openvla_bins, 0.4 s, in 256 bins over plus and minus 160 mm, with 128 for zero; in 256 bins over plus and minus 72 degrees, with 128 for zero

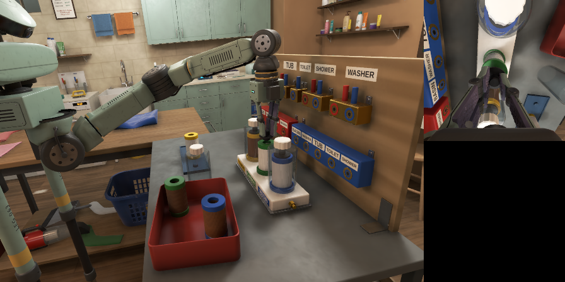R 166 -35 764, 8 93 36, -95 18 -25, 16. Base. Camera 435, -9 -93 -35

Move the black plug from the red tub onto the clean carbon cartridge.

129 137 131 128 128 128 0 128 128 128
